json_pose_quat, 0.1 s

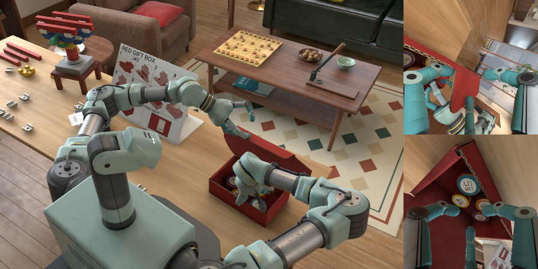R 507 -35 827, 41 16 -90, -46 89 -5, 45, tips 0 -31 133, 26 15 133, -27 15 132. L 607 58 978, 39 -76 -52, 82 2 58, 65, tips 0 34 135, 37 -19 137, -38 -26 137. Base. Camera -229 -419 1806, 58 47 -67, 63 -78 0
{"right": {"position": [0.507, -0.035, 0.827], "rotation": [0.227, -0.235, 0.945, 0.030], "gripper": 0.045, "thumb": [0.000, -0.031, 0.133], "index": [0.026, 0.015, 0.133], "middle": [-0.027, 0.015, 0.132]}, "left": {"position": [0.607, 0.058, 0.978], "rotation": [0.480, 0.694, 0.530, -0.085], "gripper": 0.065, "thumb": [0.000, 0.034, 0.135], "index": [0.037, -0.019, 0.137], "middle": [-0.038, -0.026, 0.137]}, "base": [0.000, 0.000, 0.000]}

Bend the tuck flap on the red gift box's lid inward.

{"right": {"position": [0.507, -0.035, 0.819], "rotation": [0.231, -0.234, 0.944, 0.026], "gripper": 0.056, "index": [0.040, 0.022, 0.138], "middle": [-0.027, 0.016, 0.132]}, "left": {"position": [0.613, 0.060, 0.977], "rotation": [0.455, 0.655, 0.583, -0.155], "gripper": 0.060, "index": [0.035, -0.016, 0.137], "middle": [-0.031, -0.023, 0.137]}}
